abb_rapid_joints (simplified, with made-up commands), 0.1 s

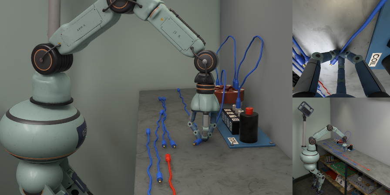R joints 22 44 82 -6 48 17, 510 -247 15, -7 -12 -99, 83 -56 1, 0, tips 0 -14 146, 3 2 146, -6 3 141. Torso joints 276. Base. Camera 331 -1282 432, 0 97 -25, 100 -1 -5
MoveAbsJ [21.7,44.3,81.9,-6.3,47.8,17.0], v10, fine, tool0;
g_MoveTo 0.1;
Set_thumb [0.0,-14.1,145.7];
Set_index [2.7,2.1,146.3];
Set_middle [-5.6,3.5,141.4];
Set_torso [275.9];
Set_base [0.0,0.0,0.0];

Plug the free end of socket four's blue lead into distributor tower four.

MoveAbsJ [21.7,44.4,81.9,-6.4,47.7,17.0], v20, fine, tool0;
g_MoveTo 42.0;
Set_thumb [0.0,18.7,121.2];
Set_index [-35.3,-20.0,101.6];
Set_middle [23.9,-14.2,111.7];
